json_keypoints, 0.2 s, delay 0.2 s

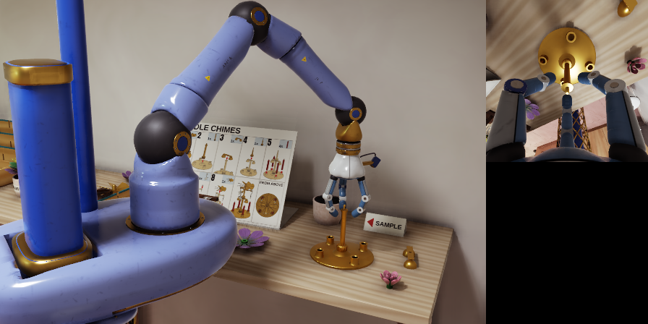R 544 -12 129, -1 0 -100, -58 -82 1, 41, tips 0 -29 146, 25 14 146, -25 14 147. Base. Camera -344 -932 598, 52 81 -27, 85 -53 1
{"arm": {"points": [545.2, -11.9, 248.5, 562.0, 12.6, 128.4, 526.9, -37.1, 128.7], "thumb": [0.0, -28.7, 146.4], "index": [24.6, 13.9, 146.5], "middle": [-24.5, 14.2, 146.6]}, "base": [0.0, 0.0, 0.000]}

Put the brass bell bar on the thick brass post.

{"arm": {"points": [554.3, -21.2, 275.8, 568.3, 5.8, 155.7, 537.7, -47.7, 155.9], "thumb": [0.0, -28.8, 146.1], "index": [24.6, 13.8, 146.3], "middle": [-25.7, 15.1, 145.8]}}
